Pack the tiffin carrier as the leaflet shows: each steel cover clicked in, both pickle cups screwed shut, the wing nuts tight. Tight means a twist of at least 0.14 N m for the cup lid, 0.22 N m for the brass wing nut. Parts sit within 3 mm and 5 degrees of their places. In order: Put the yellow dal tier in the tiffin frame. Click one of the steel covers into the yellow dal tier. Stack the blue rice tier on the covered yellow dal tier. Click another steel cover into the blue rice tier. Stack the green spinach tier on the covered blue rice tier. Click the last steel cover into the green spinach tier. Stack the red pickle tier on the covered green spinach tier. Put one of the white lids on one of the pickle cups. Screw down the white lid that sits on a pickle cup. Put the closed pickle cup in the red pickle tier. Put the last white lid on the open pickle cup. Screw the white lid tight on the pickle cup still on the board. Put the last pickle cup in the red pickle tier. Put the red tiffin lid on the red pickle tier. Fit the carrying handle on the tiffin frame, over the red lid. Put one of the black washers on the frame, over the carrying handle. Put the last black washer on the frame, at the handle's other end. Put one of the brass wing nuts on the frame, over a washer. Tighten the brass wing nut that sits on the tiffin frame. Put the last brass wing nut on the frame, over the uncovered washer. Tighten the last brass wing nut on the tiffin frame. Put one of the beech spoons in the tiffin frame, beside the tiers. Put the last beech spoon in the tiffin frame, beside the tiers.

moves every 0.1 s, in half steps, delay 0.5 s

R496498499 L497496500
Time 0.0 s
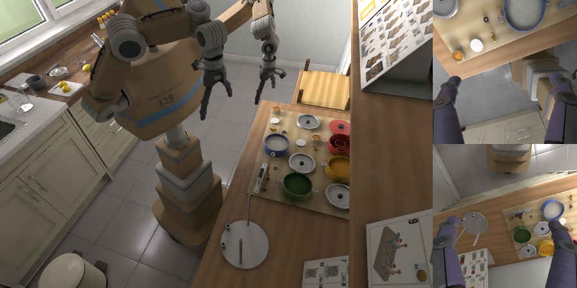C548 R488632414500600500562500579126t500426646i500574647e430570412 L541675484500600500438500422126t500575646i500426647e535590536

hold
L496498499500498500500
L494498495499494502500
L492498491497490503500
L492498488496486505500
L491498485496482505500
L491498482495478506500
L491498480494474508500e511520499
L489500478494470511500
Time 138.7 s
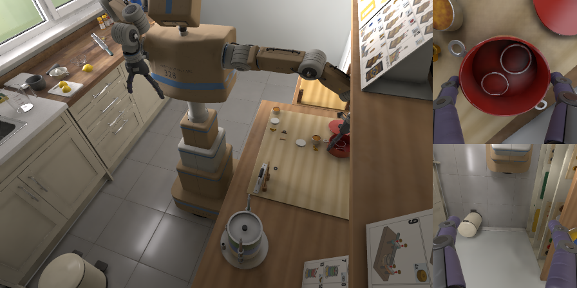C548 R416642451500600500594500467126t500426646i500574647e392578507 L632728448500600500593500536126t500574646i500426647e581631470

Lt500481504i500534504
L496494505t500475503i500542502
R499498504 Li500540502
Lt500473502i500542501
hold
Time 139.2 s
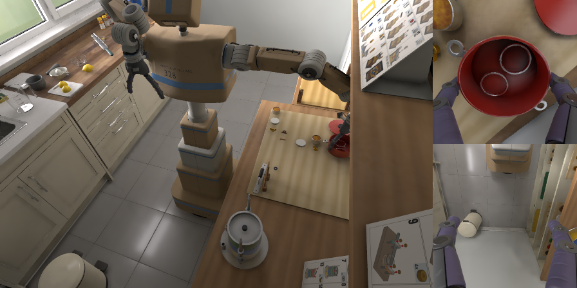C548 R416642451500600500594500467126t500426646i500574647e392578507 L633728448500600500593500536116t500565646i500433646e581632470

hold
L489478501500508500500
L478460495500518500500
L450452482498528499500
L425458475500534500500
L410468468502536501500
L407476465500536503500
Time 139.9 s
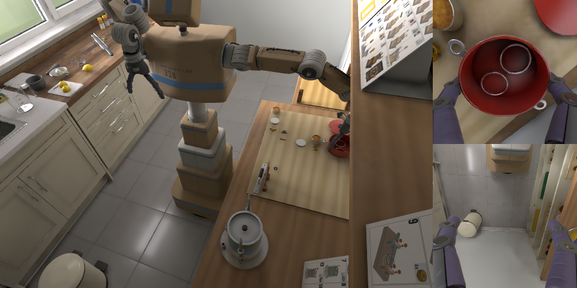C548 R416642451500600500594500467126t500426646i500574647e392578507 L632728448500600500593500536113t500564647i500435648e581631470

L407482465500538503500
L410486465500536500500
L410480465500536500500
L411470466500538503500
L420452471500538503500
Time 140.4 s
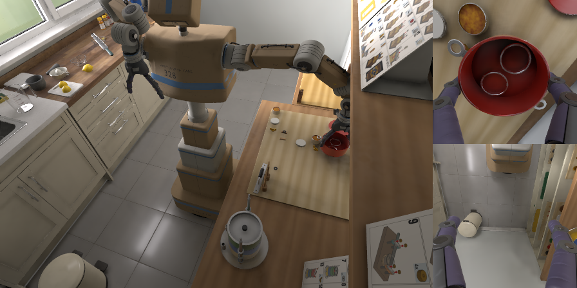C548 R415642451500600500594500467126t500426646i500574647e392578507 L618719442501600500599499512113t500564647i500435648e571616459

L429438476502536501500
L435428478502536501500
L437424476500536500500
L438424478499536502500
L437422476500536503500
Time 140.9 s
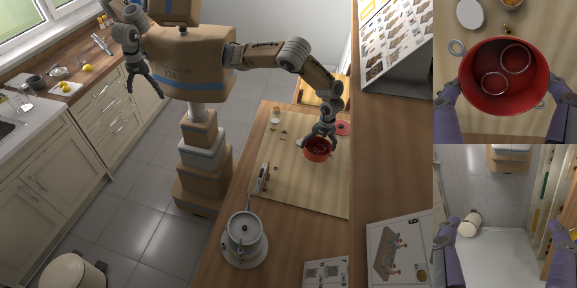C548 R416642451500600500594500467126t500426646i500574647e392578507 L595715433501600500597499478113t500564647i500435648e553606447

L438422478502536501500
L437422476502536501500e447462524
L437424476502536501500e454464527
L438424478500536500500
L440426479500536500500
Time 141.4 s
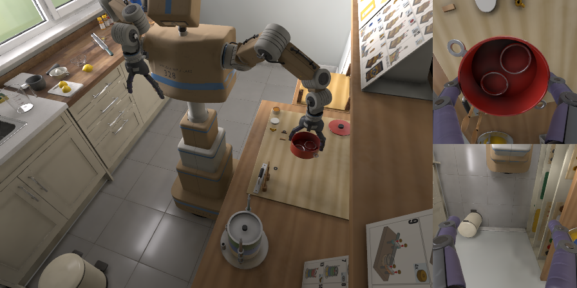C548 R416642451500600500594500467126t500426646i500574647e392578507 L577697425501600499585499447113t500564647i500435648e533594446

L441430480500534503500
L454442483500526503500
L468458489500520500500
L481476495
hold
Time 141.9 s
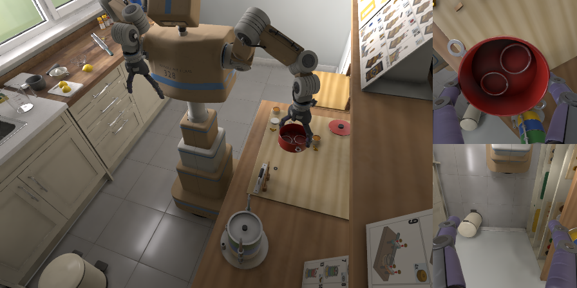C548 R416642451500600500594500467126t500426646i500574647e393578507 L561678419501600500562499421113t500564647i500435648e518583453

hold
hold
hold
hold
B502500500
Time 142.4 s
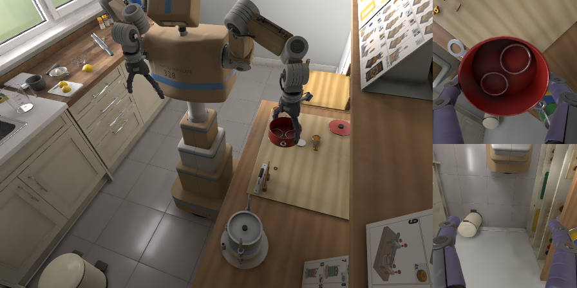C548 R416642451500600500594500467126t500426646i500574647e393578507 L550665414501600500543500410113t500564647i500435648e511579458

B507499500
B512498500
B517497500
B523496500
B527495500
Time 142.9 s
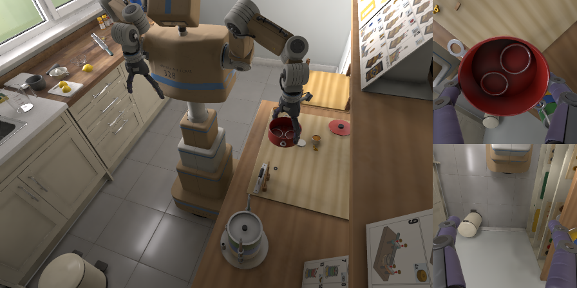C548 R416642451500600500594500467126t500426646i500574647e393578507 L550665414500600500543500410113t500564647i500435648e512579458

B531494499
B535494499
B539494500
B542493500
B543492499
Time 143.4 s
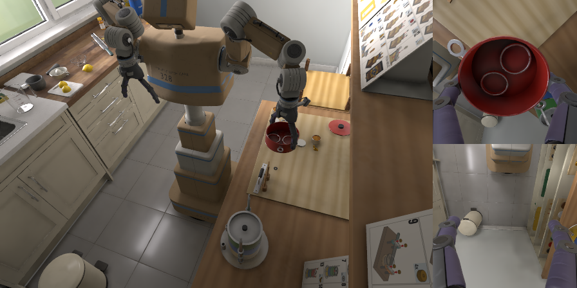C548 R411642443500600500594500467126t500426646i500574647e389578500 L546665406500600500544500410113t500564647i500435648e508579451

B545492499
B547492500
B547492500
B546492499
B546492499
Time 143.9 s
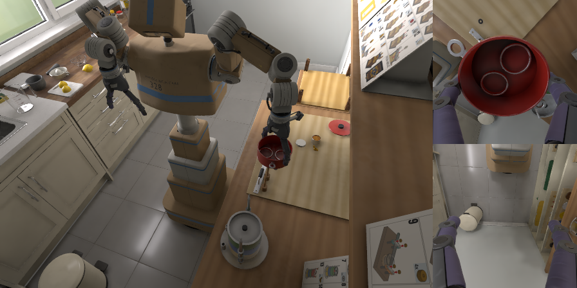C548 R401642425500600500594500467126t500426646i500574647e380578484 L536665388500600500543500410113t500564647i500435648e499579434

B545492500
B544493500
B541493500
B537493499
B534494499
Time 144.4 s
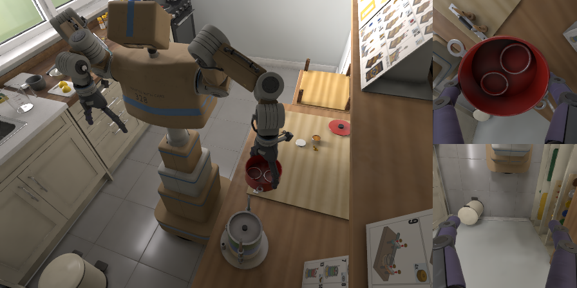C548 R389642404500600500594500467126t500426646i500574647e367578462 L523665366500600500543500410113t500564647i500435648e486579412

B530495500
B525496500
B521496500
B517497500
B511498500
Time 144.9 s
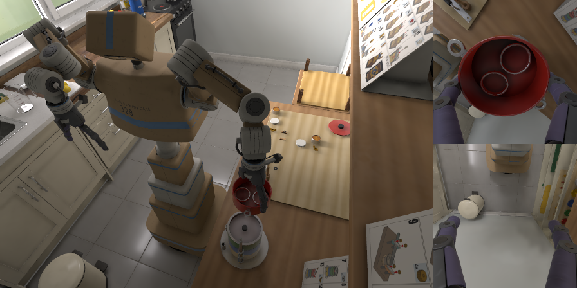C548 R378642384500600500594500467126t500426646i500574647e356577443 L512665347500600500543500410113t500564647i500435648e475579393

B506499500
hold
hold
hold
hold
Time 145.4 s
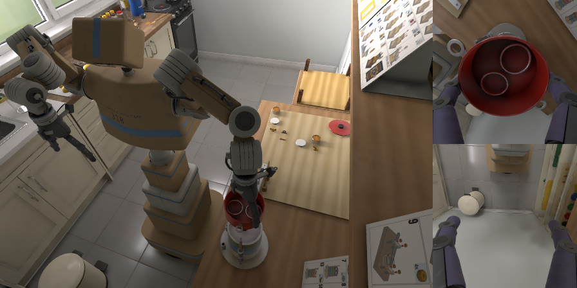C548 R372642374500600500594500467126t500426646i500574647e350577431 L506665336500600500543500410113t500564647i500435648e469579381

L499500502
L504520501
L509540502
L507548504500498500500
L503542503
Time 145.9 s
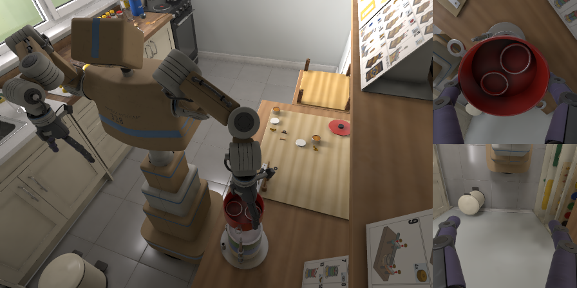C548 R372642374500600500594500467126t500426646i500574647e349577430 L506665336500600500543500410113t500564647i500435648e468579380

L497532503
L497528503
L497526503
L499526504
R499498504 L499524504
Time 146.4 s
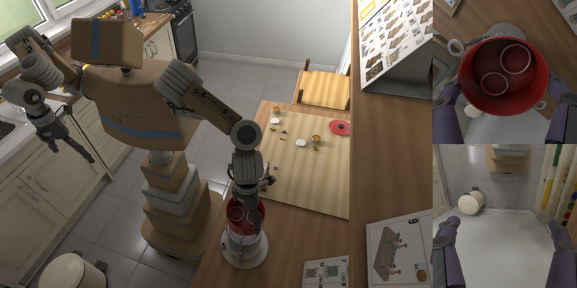C548 R372642373500600500594500467126t500426646i500574647e349578430 L508674336500600501544500410113t500564647i500435648e468583376

L499522504
L499512504
hold
hold
L497508503
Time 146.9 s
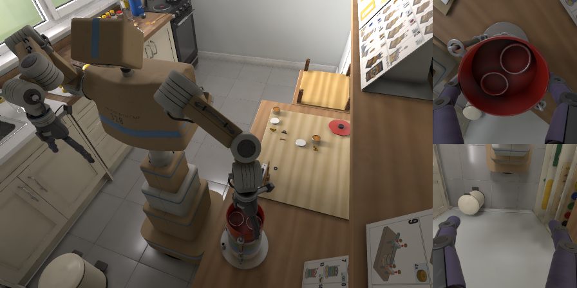C548 R372642373500600500594500467126t500426646i500574647e349577430 L508683336500600501544500410113t500564647i500435648e468587371

L497520503
L499520504
L499514504
L497510503
L497508503
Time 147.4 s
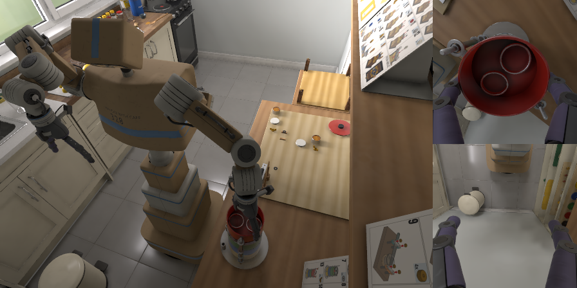C548 R372642374500600500594500467126t500426646i500574647e349577430 L508686336500600500544500410113t500564647i500435648e468589370

hold
hold
Lt500475501i500543500
hold
L499498504t500481502i500533502
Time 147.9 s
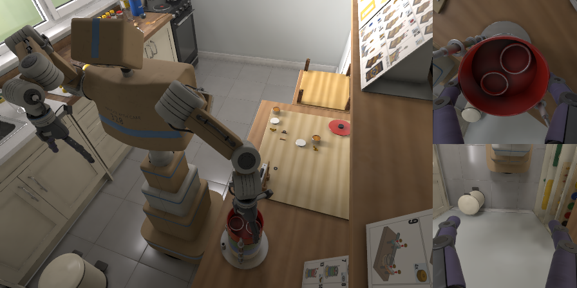C548 R372642373500600500594500467126t500426646i500574647e349577430 L507691336500600500544500410113t500564647i500435648e468591367

Lt500493502i500511502
Lt500501501i500498500
Lt500503501i500496501
Lt500504501i500495501
Lt500506500i500494500
Lt500506499i500496499
Lt500505499
L499492502t500501499i500500499
L499474502t500499500
L497450503
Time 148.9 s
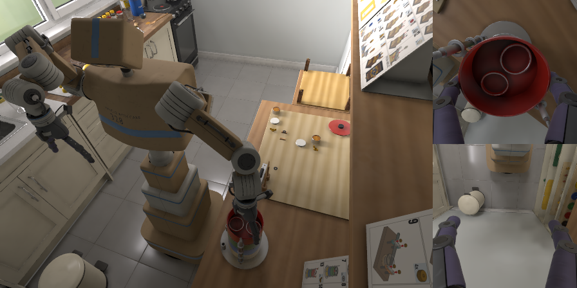C548 R372642373500600500594500467126t500426646i500574647e349578430 L508692336500600500544500410122t500569647i500431648e468592367

L497428503
L499416504
L499428504e509466533
L500446503
L500472503
hold
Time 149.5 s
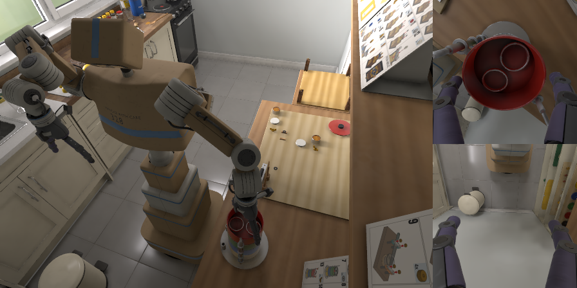C548 R372642373500600500594500467126t500426646i500574647e349577430 L507687336500600500544500410126t500574646i500428647e468589369

hold
hold
L504498517499490502500t500494500i500506500
L514496530499480502500t500488500i500512500
L524496543500472500500t500489500i500511500
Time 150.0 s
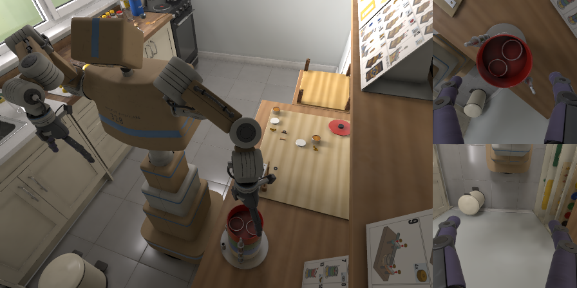C548 R372642374500600500594500467126t500426646i500574647e349577430 L508672336500600500544500410126t500574646i500427647e468582376

L528496551500466500500t500491499i500511499
L528496554500462500500t500493500i500511500
L530496555501462498500t500494500i500511500
L530498555501462498500t500494500i500512500
L530498555500462500500t500494500i500512500
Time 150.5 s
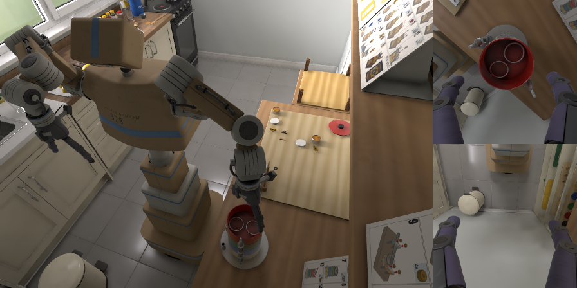C548 R372642373500600500594500467126t500426646i500574647e349577430 L509672338499600500550500413118t500568647i500433647e469581378

L530496555500462500500t500493500i500511500
L531496557501462498500t500492500i500505500
L530496555501462498500t500492500i500505500
L528498554502462501500t500492500
L529502553502462501500t500492500e527494514
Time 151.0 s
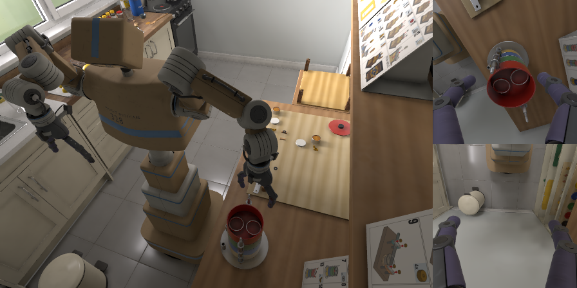C548 R372642374500600500594500467126t500426646i500574647e349577430 L517672352500600499576500435089t500556646i500450647e471578381

L529510553501462498500t500498500i500510499
L526518550501462498500t500497500i500501500
L523526545500462500500t500493499i500510499
L524530543500462500500t500498500i500496500
L524532546501462498500
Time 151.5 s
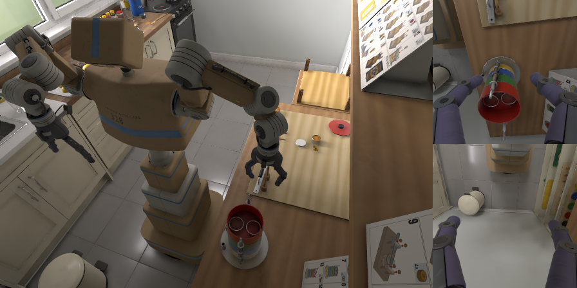C548 R372642374500600500594500467126t500426646i500574647e349577430 L525672365500600499594500465067t500544646i500461647e476576385

L524534546501462498500
L523532545500462500500
L523532545500462500500e544524484
L524532546501462498500
L523532545501462498500
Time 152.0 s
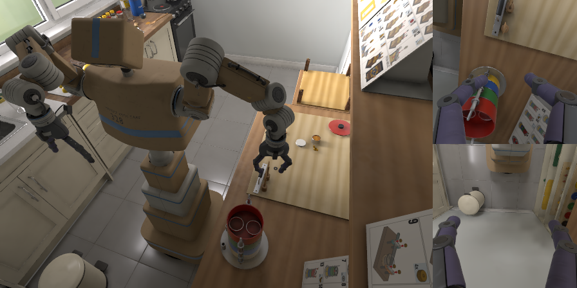C548 R372642374500600500594500467126t500426646i500574647e349578430 L533678377499600499600501500052t500536646i500468646e484576386

L523534545500462500500
L524532543498464499500e548530495
L523530542500464497500e543534491
L518524535501470498500
L511516527500478500500
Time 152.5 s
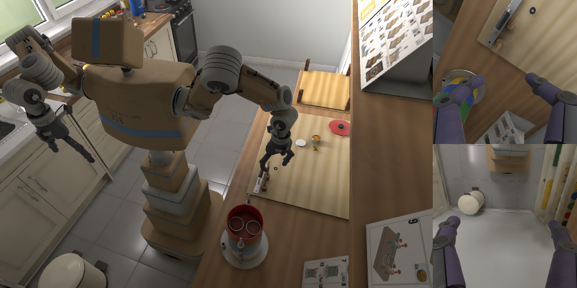C548 R372642374500600500594500467126t500426646i500574647e349578430 L540687389499600500594501534060t500538646i500462646e495581384

L504506514
L501500506
hold
hold
hold
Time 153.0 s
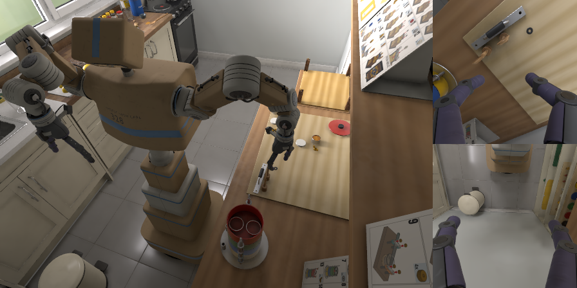C548 R372642374500600500594500467126t500426646i500574647e349578430 L546697399500600500578500563060t500538646i500462646e507587384

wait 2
L500496503
hold
L499498502
L499498502
hold
B498501500
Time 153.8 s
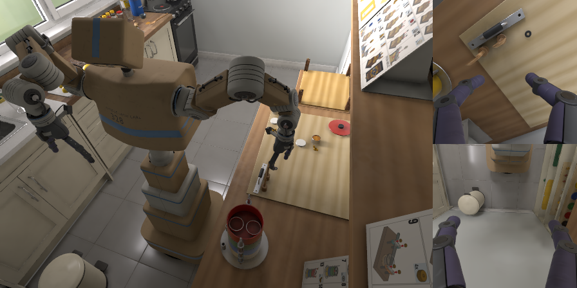C548 R372642374500600500594500467126t500426646i500574647e349578430 L547698401500600500575500566060t500538646i500462646e509588385

B490503500
B478506501
B466509502
B456511502
B448513502
B440516502
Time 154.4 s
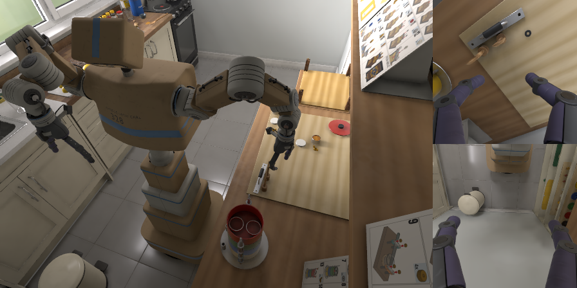C548 R372642374500600500594500467126t500426646i500574647e349578430 L547698400500600500575500566060t500538646i500462646e510588385

B437516502
B436517503
B436517503
B440516503
B445514502
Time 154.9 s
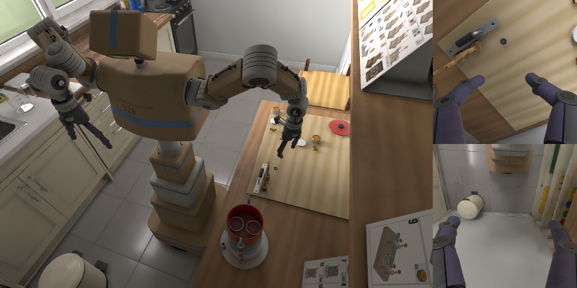C548 R384642390500600500594500467126t500426646i500574647e360577447 L559698418500600500575500566060t500538646i500462646e522588403

B453512502
B463510502
B475507501
B487503500
hold
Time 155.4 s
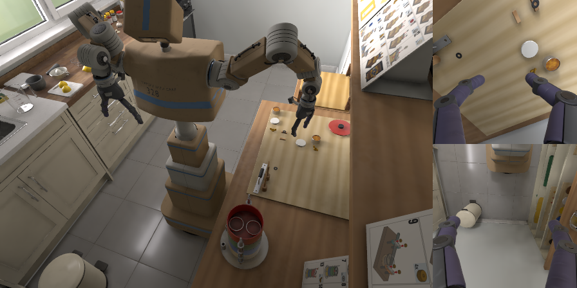C548 R404642418500600500595500468126t500426646i500574647e380578474 L579698448500600500574501567060t500538646i500462646e541588432

hold
hold
hold
hold
hold
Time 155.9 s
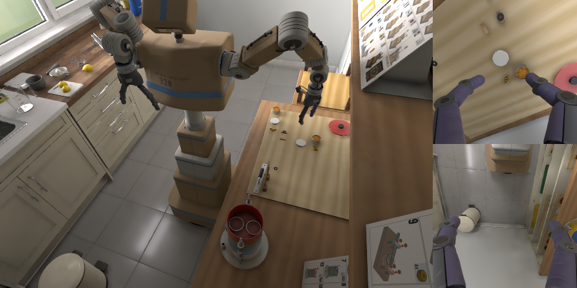C548 R414642434500600500595500468126t500426646i500574647e389578488 L589698464500600499574501568060t500538646i500462646e550588447

hold
L497500500
L497524500
L496552499
L495580496500502500500
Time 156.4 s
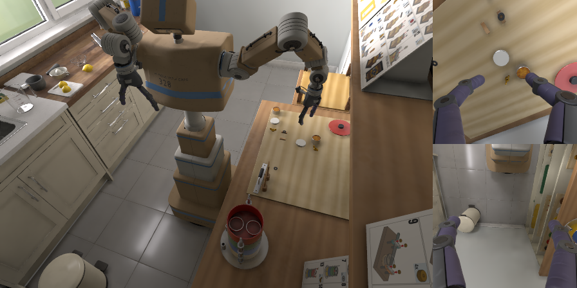C548 R413642433500600500595500468126t500426646i500574647e389578489 L588698463500600500574500568060t500538646i500462646e551588447

L492592494
L492578494
L493556496
L494526501500500497500
L497506503
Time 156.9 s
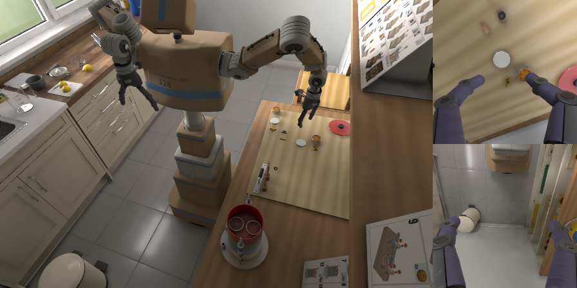C548 R413642433500600500595500468126t500426646i500574647e389578488 L588704462500600500574500567060t500539646i500462646e554592446

hold
R499498504
hold
hold
hold
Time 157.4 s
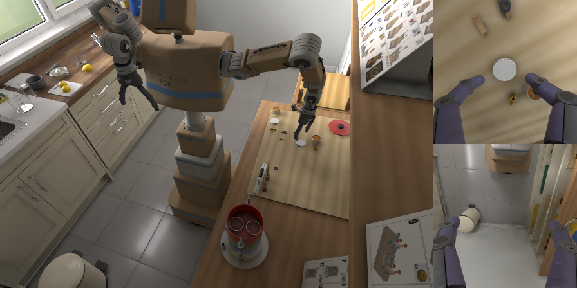C548 R413642433500600500595500468126t500426646i500574647e389578489 L587722461500600500574500567060t500539646i500462646e562604444

L499496504
hold
hold
hold
L503516497
L504536493
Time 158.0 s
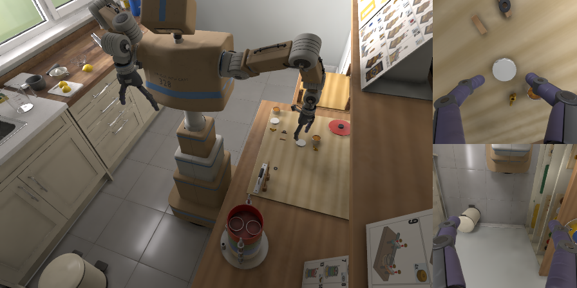C548 R413642433500600500595500468126t500426646i500574647e389578489 L587722461500600500574500567060t500539646i500462646e562604444

L502544494
L501542498
L500534500
L499520502
L497508503
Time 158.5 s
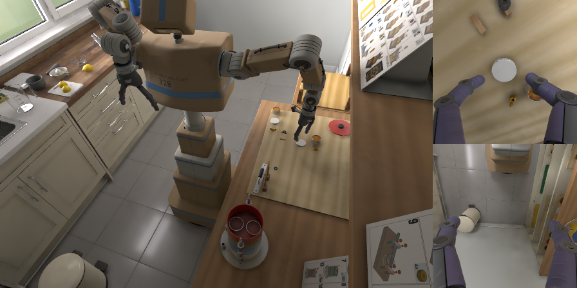C548 R413642433500600500595500468126t500426646i500574647e389578489 L587725460500600500574500567060t500539646i500462646e563605444

hold
hold
Lt500494500i500506501
Lt500488500i500512501
Lt500488500
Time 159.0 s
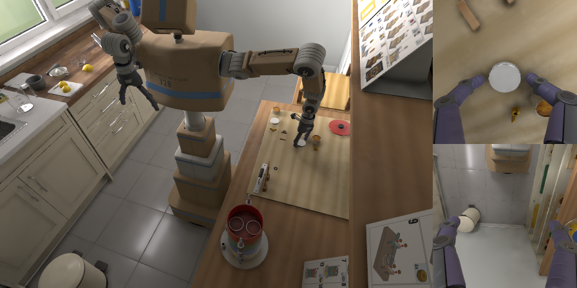C548 R413642433500600500595500468126t500426646i500574647e389577489 L588734459500600500574500567060t500539646i500462646e568613445

Lt500495499i500508499
Lt500486495i500523493
Lt500476491i500537485
Lt500473489i500540483
Lt500473490
hold
